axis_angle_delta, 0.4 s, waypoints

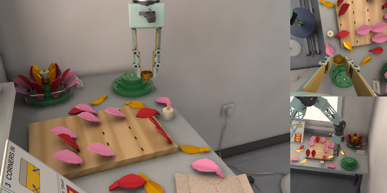R 768 -33 136, -1 1 -100, 92 40 -1, 44. Base. Camera 465 843 506, 29 -84 -46, -94 -33 0

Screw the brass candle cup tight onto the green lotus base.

position: 7.0 -7.0 -0.2; rotation: -0.01 -0.06 1.00 16.1; gripper: 3.8
base: 0.0 0.0 0.0
